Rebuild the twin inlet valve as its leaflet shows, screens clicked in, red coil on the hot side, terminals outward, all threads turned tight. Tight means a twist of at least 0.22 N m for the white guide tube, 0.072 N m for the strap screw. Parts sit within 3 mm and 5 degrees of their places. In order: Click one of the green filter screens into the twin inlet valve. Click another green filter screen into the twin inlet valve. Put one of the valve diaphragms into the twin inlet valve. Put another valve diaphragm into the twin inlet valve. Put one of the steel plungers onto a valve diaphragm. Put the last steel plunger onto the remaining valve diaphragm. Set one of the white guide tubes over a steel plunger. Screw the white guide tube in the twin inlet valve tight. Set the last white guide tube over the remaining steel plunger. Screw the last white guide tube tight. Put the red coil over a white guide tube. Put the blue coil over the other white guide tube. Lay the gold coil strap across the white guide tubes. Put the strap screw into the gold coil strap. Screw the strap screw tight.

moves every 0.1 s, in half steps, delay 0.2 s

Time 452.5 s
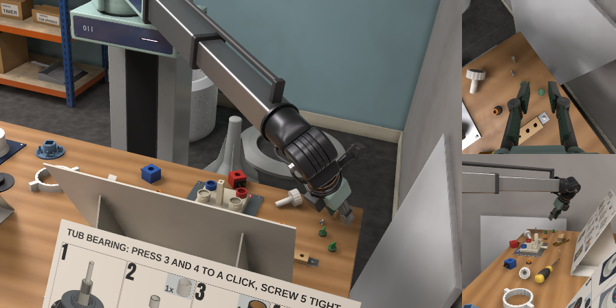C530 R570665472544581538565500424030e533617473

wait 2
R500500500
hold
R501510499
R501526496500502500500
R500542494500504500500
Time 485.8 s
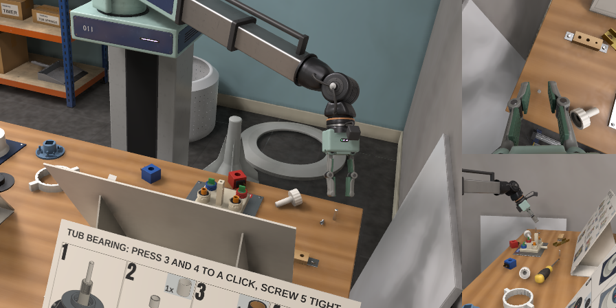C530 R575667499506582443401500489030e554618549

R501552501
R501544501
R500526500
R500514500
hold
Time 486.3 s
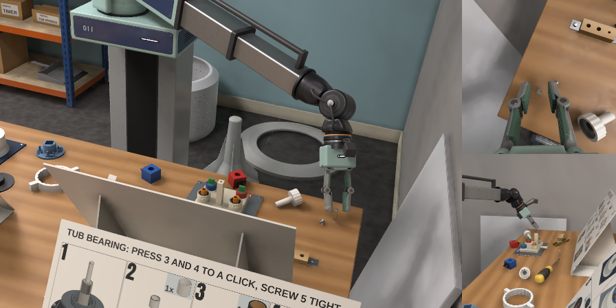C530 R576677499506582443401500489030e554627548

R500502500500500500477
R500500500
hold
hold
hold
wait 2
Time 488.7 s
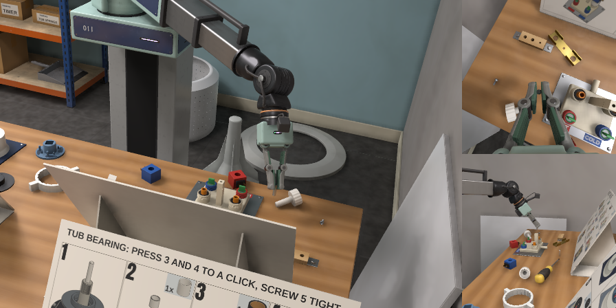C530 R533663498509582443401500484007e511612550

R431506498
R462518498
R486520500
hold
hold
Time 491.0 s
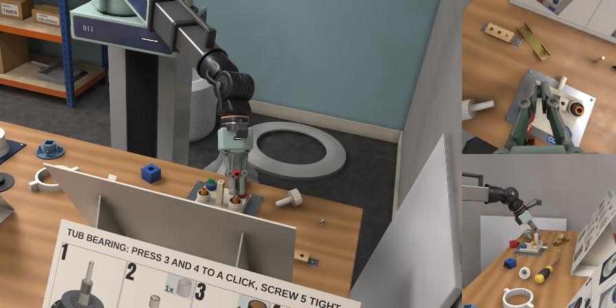C530 R517669497510582443401500483014e499618550

R500492500
R500474500
R492460494
R472458480500504500500
R445468462500510500500
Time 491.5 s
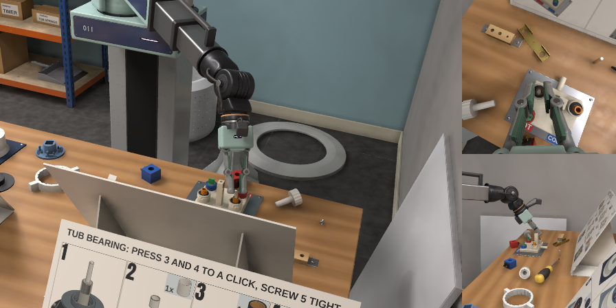C530 R517665497510582443401500483015e498615550

R418482440503514500500
R401494429503516500500
R391504422503518500500
R393510426501518501515
R404514435500516500500
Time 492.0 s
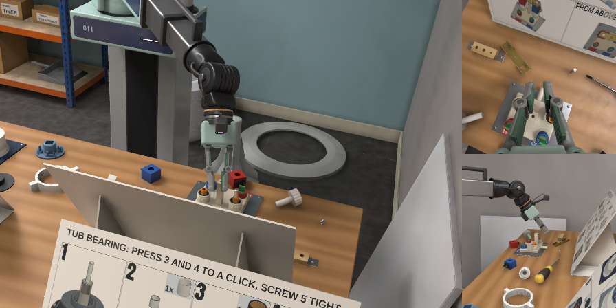C530 R504662488506583444400501490015e491612543

R422518447499514501500
R445520462
R466518477499506501500
R483512489
hold
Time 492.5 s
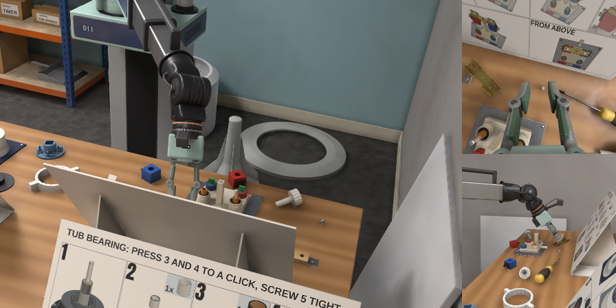C530 R487665476500583444400500500030e478615531

hold
hold
R500520500
R501540499
R501556499
R500560500
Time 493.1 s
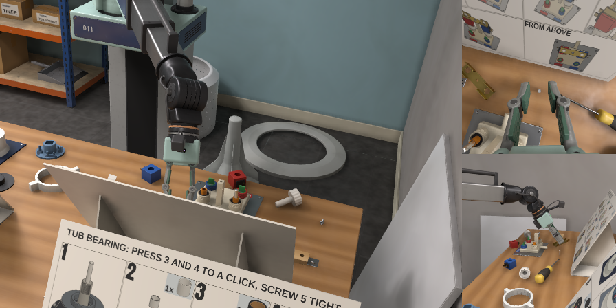C530 R486667475500582443400500501030e478617531

R500552500
R500542500
R500528500
hold
hold
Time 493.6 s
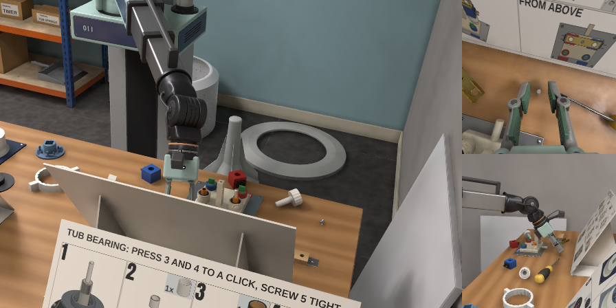C530 R486677475500582443400500501030e478626530

R500502500501500499477
hold
hold
hold
hold
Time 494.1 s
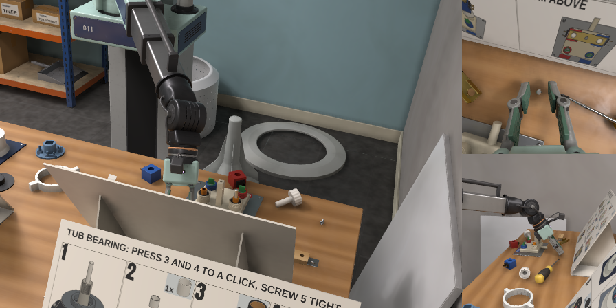C530 R486679475500583444400501501022e478626530

hold
hold
R500500500500500500497
hold
hold
hold
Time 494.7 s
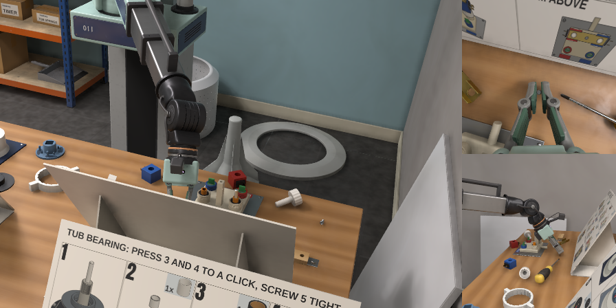C530 R486679475500583444400501501007e478626530

hold
R500476503
R503452508
R517432537500496500500
R534428571500492500500
R548436602501488501500
R556444616499486501500
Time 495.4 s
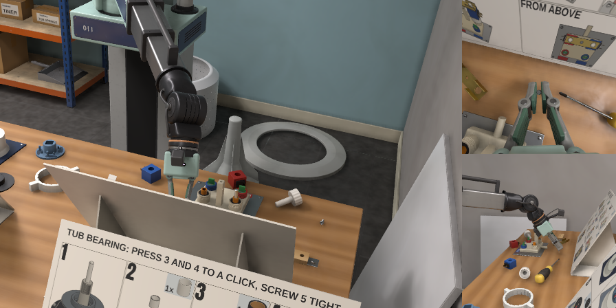C530 R487673476500583444400501500007e478621531

R553458613499486501500
R546470601500488500500
R532492569
R518510541
R508518517500498500500
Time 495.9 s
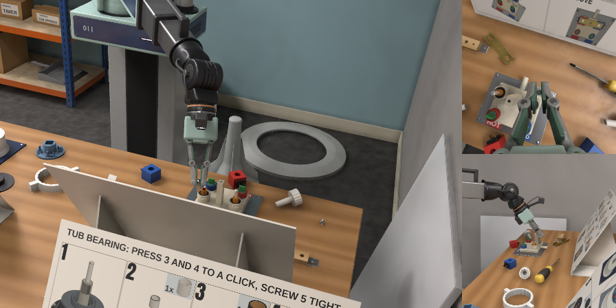C530 R497662497504583444400500492007e483612552

hold
R501504501
hold
hold
R500502500
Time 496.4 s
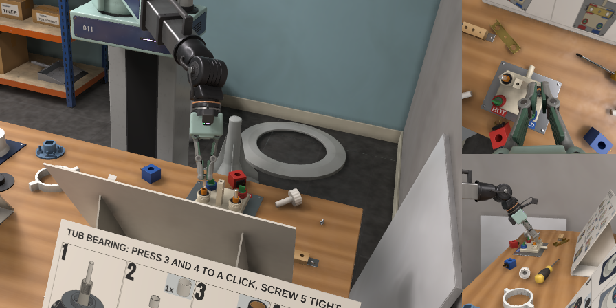C530 R499664503506583444401500490007e484613556

R500508500
R500512500
R500516500
R500516500
R500516500
R500514500
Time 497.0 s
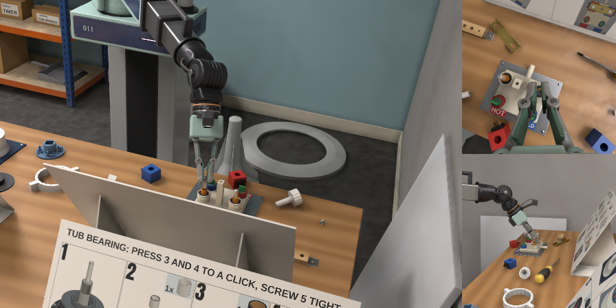C530 R499666503506583444401500490007e484615556

R500514500
R500512500
hold
hold
hold
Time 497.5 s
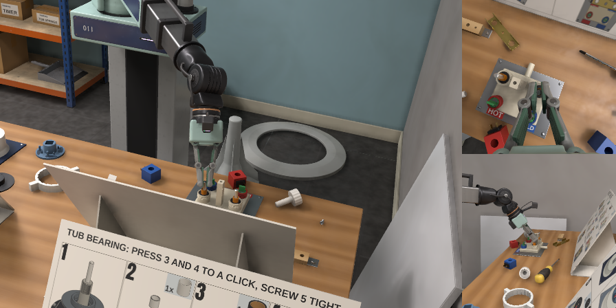C530 R499669503506583444401500490007e485617556

hold
R500500500503500500508
hold
hold
R500500500500500500500
R500494500
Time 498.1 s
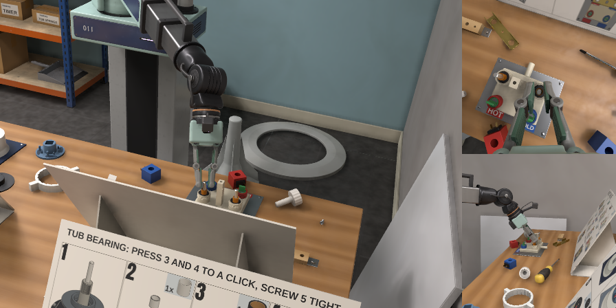C530 R499669503506583445401500490015e485617556

R500478500
R494462500501506499500
R479454504508522497500
R458460508516544496500
R433474512521568496500
R418488517524586499500
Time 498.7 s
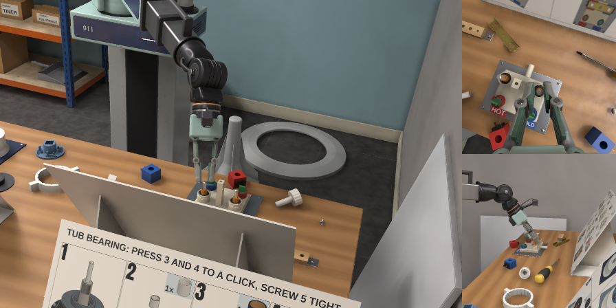C530 R497663503503584446400501496015e484611555

R408496518523598500500
R404498519518604504519
R404500519510608510500
R401500519504608516500
R402500521497608523500
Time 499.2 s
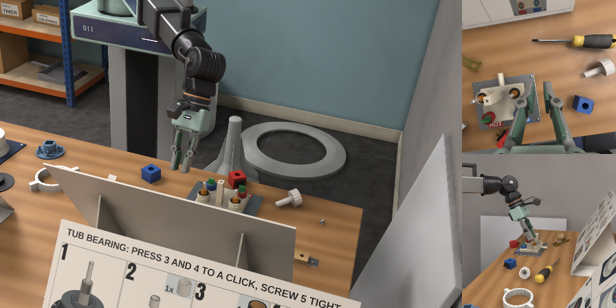C530 R481661506477591465415499553015e483607547

R402500521493604527500
R404506519487602532500
R411518518483594534500
R425538515481576532500
R446554511484554527500
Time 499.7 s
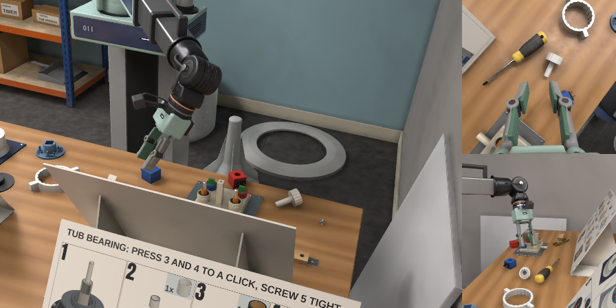C530 R464661510450586488465493594034e482610539

R467556507491532517500
R484546504
R494528503
R499514501
hold
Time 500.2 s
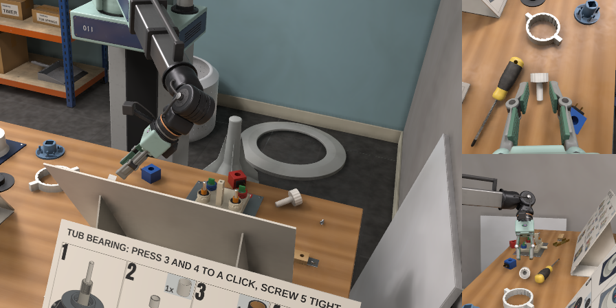C530 R453670512435576502503500600034e481622533

hold
hold
R500516500
R500532500
R501544499
R501548499
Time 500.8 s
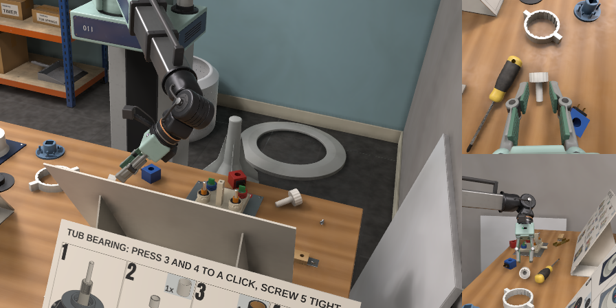C530 R453673512435576503503499600034e481625533

R500542500
R500534500
R500520500
hold
hold
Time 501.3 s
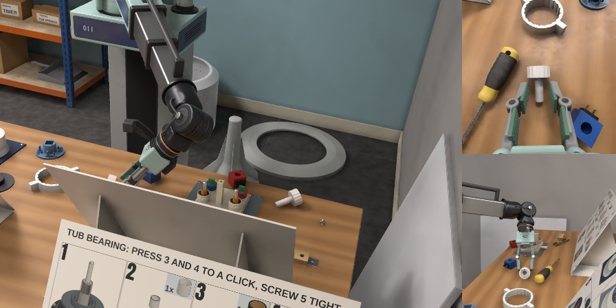C530 R453681512435576503503499600034e481632533

R500502500500500500475
hold
hold
hold
hold
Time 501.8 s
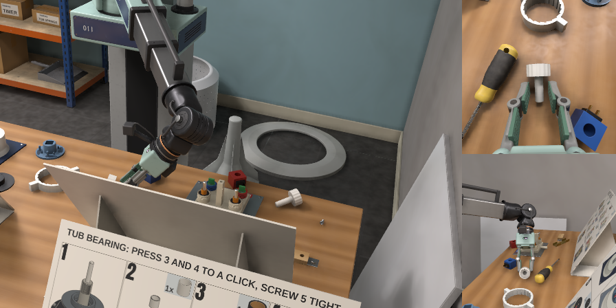C530 R453682512435576503504499600014e481632533

hold
R500500500500500500495
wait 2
R500478500
R500452500
R500416500
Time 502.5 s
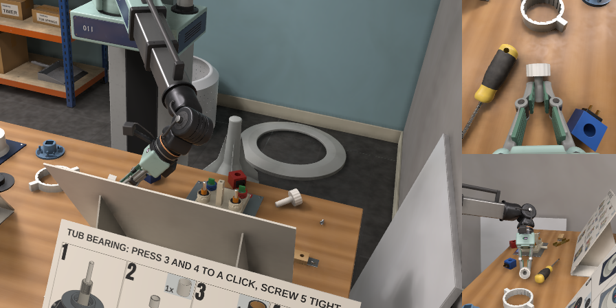C530 R453682512435576503503499600013e481632533

R503392500500500497500
R514378497497500483500
R530380493497500463500
R551408489496500436500
R569442485498500415500
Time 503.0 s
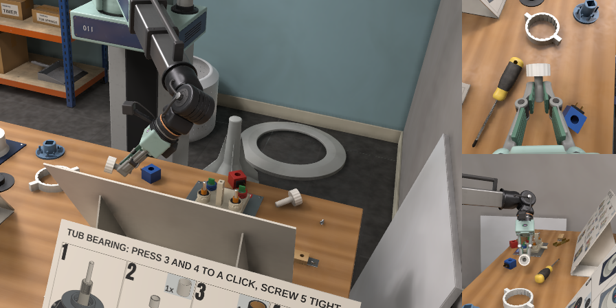C530 R453666512436577502503500600013e480618533

R584474482498500401500
R591490481496500394500
R592496479496500391500
R592498479495500390500
R592496479496500388500
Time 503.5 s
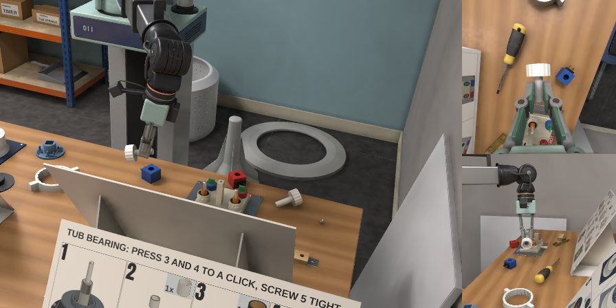C530 R468654509492600501503499600013e464597532

R592496479496502388500
R589494479495502390500
R584494479495502392500
R575496482496502402500
R562502483496502417500
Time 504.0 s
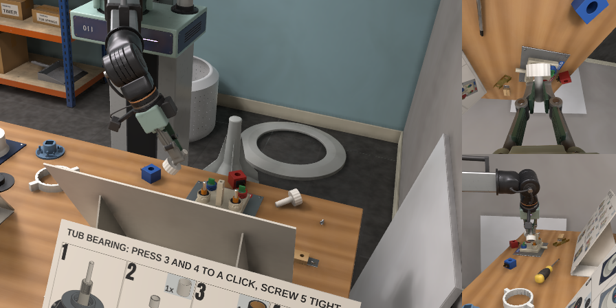C530 R485654505556583499503499600013e449605530

R541514487497502443500
R523526492499500467500
R508524497500500486500
hold
R501506501
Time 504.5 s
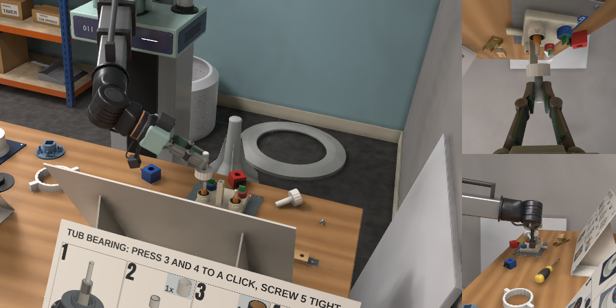C530 R496655502590544497503500600013e442626528

hold
hold
R500512500
R500522500
R500530500
R500528500
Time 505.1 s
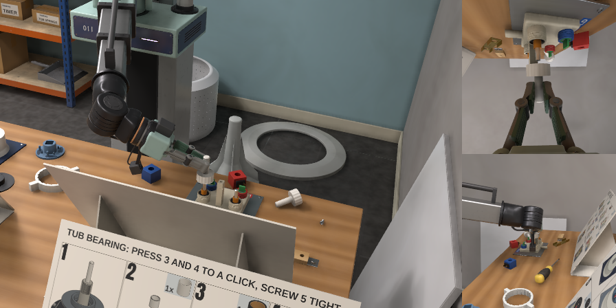C530 R497657502590543497503500600013e442628528

R500520500
hold
hold
hold
hold
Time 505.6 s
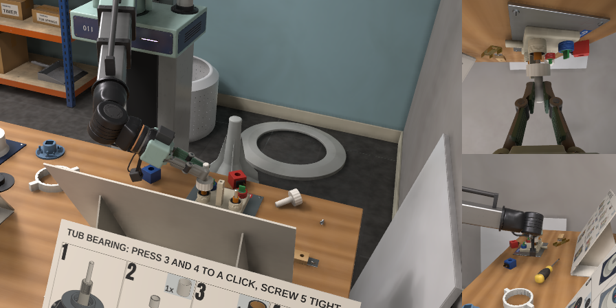C530 R497661502591542497503500600013e442631528

R500502500
R500506500
R500512500
R500514500
R500516500
R500516500
